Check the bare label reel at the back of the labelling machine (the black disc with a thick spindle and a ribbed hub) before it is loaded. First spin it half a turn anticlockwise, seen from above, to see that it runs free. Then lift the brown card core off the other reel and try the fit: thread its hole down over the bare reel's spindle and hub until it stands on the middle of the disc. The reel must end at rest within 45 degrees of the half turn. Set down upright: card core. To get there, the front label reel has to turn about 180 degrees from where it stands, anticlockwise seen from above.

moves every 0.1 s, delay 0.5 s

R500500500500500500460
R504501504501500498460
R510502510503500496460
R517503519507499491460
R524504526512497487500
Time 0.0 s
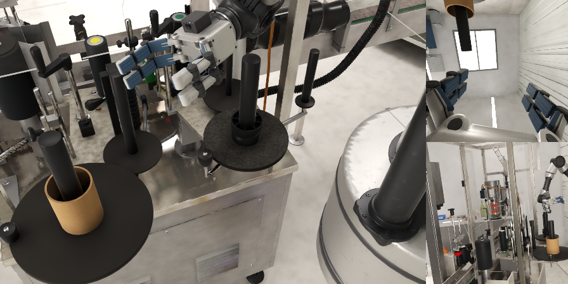C547 R477602374435507424572471436120e548525398

R528505531518496483500
R529507532524495481500
R528507530527496480500
R526506529528497481500
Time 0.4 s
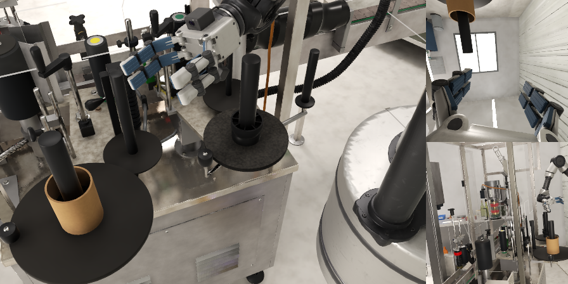C547 R479603376436512424570470436105e550524398

R525505528529498481500
R525506529530498482500
R526505530531500483500
R527505532531501484500
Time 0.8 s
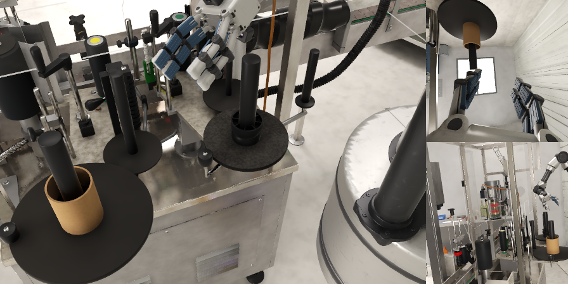C547 R491605388447545429567472432076e561517394

R529507533531502485500
R531511536530503486500
R528516533524502485500
R521520525515501483500
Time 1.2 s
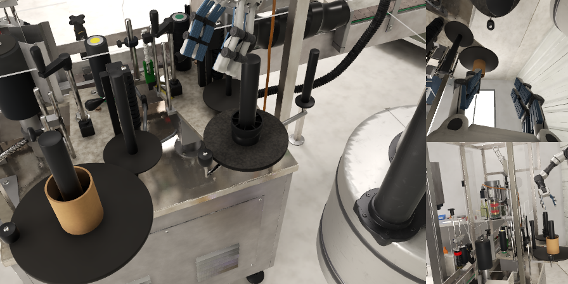C547 R501608400464581453563484424076e570509383

R514526517507500485500
R508528510502500490500
R505527504500500494500
R503524501
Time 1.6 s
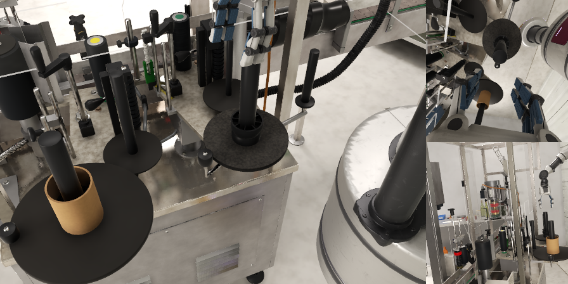C547 R513611414481598492559504419076e578506374

R501521500
R500517500
R500511500
hold
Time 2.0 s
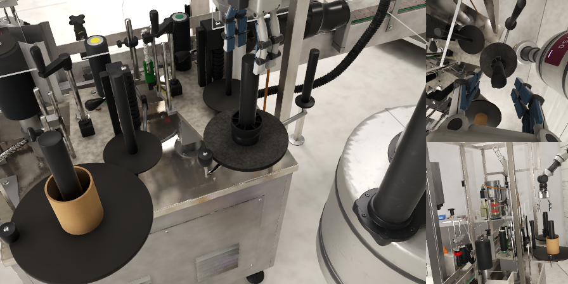C547 R519623420500600500559500419076e570509379

hold
R500500499500500500460
R500500499500500500460
R500500499500500500460
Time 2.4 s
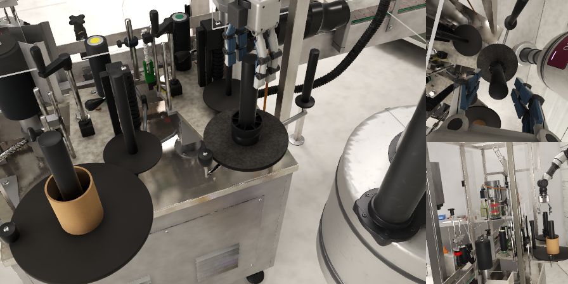C547 R519629420501600500559500419076e567510381

R500500499500500500460
R500500499500500500465
hold
hold
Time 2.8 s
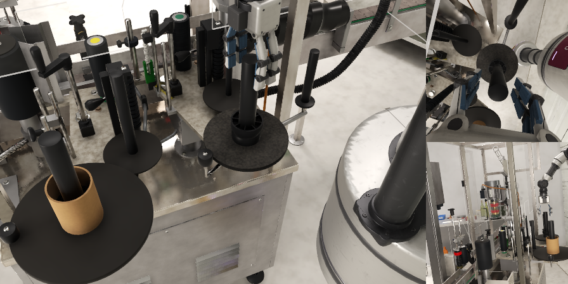C547 R519630420500600500559500419072e566510382

hold
hold
hold
hold
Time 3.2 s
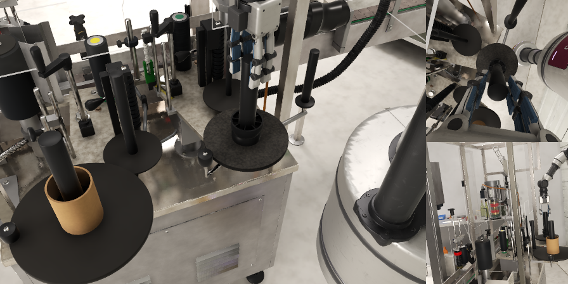C547 R519630420500600500559500419043e566510382

R500500501500490500500
R500500501500480500500
R499500501500468500500
R499500501500460500500
R499500501500453501500
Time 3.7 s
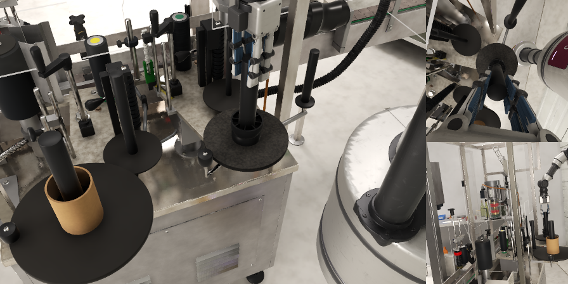C547 R519630419500600500559500419034e566510382

R499500501500449501500
R499500501500448500500
R499500501500447500500
R499500501500447500500
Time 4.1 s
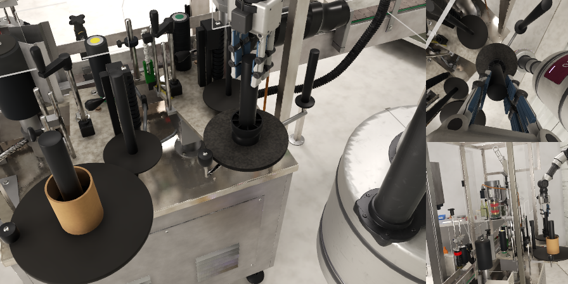C547 R519630419500600500582500442034e566510382

R499500501500448501500
R499500500500447501500
R499500500500448501500
R499500500500447501500
